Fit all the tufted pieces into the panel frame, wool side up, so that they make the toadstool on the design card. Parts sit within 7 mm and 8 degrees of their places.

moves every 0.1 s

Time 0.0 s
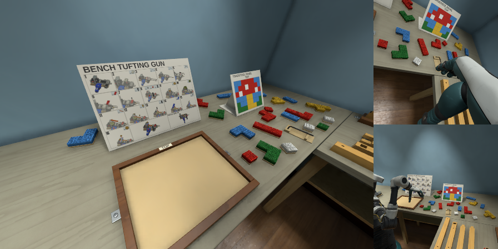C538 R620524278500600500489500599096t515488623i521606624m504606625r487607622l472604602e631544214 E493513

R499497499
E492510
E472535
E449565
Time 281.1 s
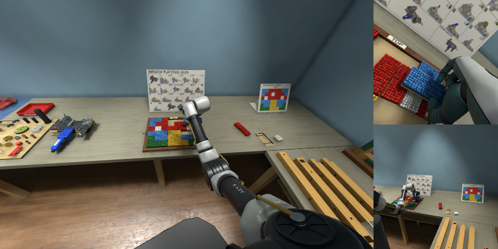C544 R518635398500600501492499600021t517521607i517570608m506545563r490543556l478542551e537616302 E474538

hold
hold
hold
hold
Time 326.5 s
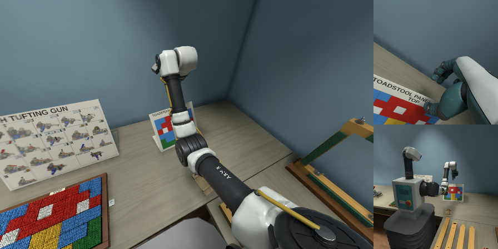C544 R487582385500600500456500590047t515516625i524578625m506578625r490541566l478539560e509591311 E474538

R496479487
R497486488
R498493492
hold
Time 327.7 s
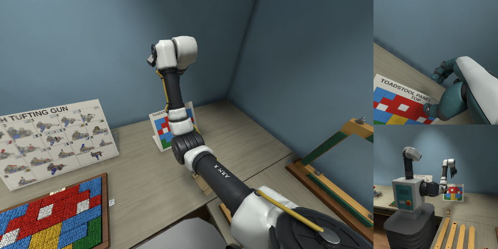C544 R486576381500600500456500590049t515515625i524579625m506579625r490541566l478539560e507588311 E474538

done
